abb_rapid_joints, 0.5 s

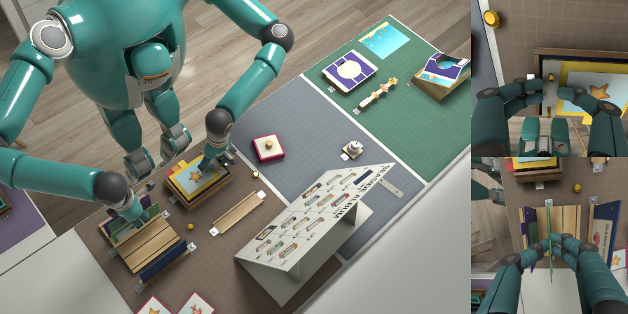R joints 70 74 -52 98 97 -89 39, 465 -296 948, -6 16 -99, 100 1 -6, 0, tips 0 -6 144, 12 7 146, -12 7 146. L joints 91 31 -83 91 -96 78 -11, 439 -2 851, -1 0 -100, 0 -100 0, 18, tips 0 19 130, 12 -16 131, -12 -16 131. Torso joints 473. Base. Camera 916 -425 2016, -34 36 -87, 65 76 6
T_ROB_R: MoveAbsJ [69.5,73.5,-52.4,97.8,97.3,-89.1,39.2], vmax, fine, tool0;
T_ROB_R: g_MoveTo 0.0;
T_ROB_R: Set_thumb [0.0,-5.9,144.5];
T_ROB_R: Set_index [11.5,6.8,145.9];
T_ROB_R: Set_middle [-11.5,6.8,145.9];
T_ROB_L: MoveAbsJ [90.8,30.8,-82.6,90.8,-95.6,78.4,-10.8], vmax, fine, tool0;
T_ROB_L: g_MoveTo 18.1;
T_ROB_L: Set_thumb [0.0,19.0,130.0];
T_ROB_L: Set_index [11.5,-16.2,131.0];
T_ROB_L: Set_middle [-11.5,-16.2,131.1];
Set_torso [473.2];
Set_base [0.0,0.0,0.0];

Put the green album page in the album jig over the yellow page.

T_ROB_R: MoveAbsJ [71.5,77.3,-50.1,114.1,89.0,-80.6,52.0], vmax, fine, tool0;
T_ROB_R: g_MoveTo 0.5;
T_ROB_R: Set_thumb [0.0,18.1,129.3];
T_ROB_R: Set_index [11.5,-12.1,136.0];
T_ROB_R: Set_middle [-11.5,-12.0,136.1];
T_ROB_L: MoveAbsJ [90.9,30.8,-82.6,90.8,-95.7,78.4,-10.8], vmax, fine, tool0;
T_ROB_L: g_MoveTo 29.3;
T_ROB_L: Set_thumb [0.0,23.6,130.1];
T_ROB_L: Set_index [11.5,-22.6,131.0];
T_ROB_L: Set_middle [-11.5,-22.6,131.2];
Set_base [0.3,-0.2,0.0];
